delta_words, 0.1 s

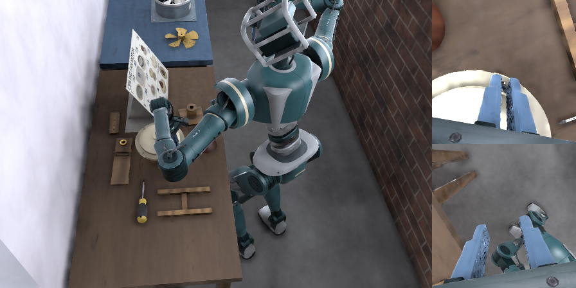R 236 1141 1637, -1 100 0, 100 1 -5, 36. L -127 1253 1037, 25 96 -15, -49 -1 -87, 8. Base. Camera 1371, 2 76 64, 100 -3 0

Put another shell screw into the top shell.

L right 1 down 5 close 8 B500500500
